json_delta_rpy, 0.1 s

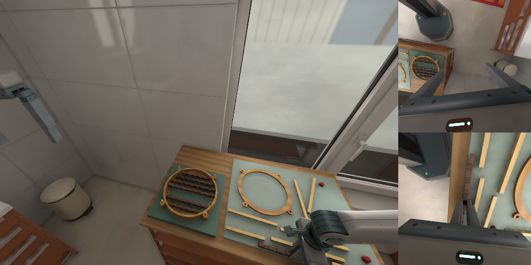R 290 -383 25, 0 0 -100, 94 -35 0, 11. L 475 425 500, 0 0 -100, 0 100 0, 128. Base. Camera 141 -6 740, 80 -6 -59, -7 -100 0

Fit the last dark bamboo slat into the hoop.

{"right": {"position": {"x": 8.5, "y": 9.4, "z": 15.5}, "grip": 0.00}}
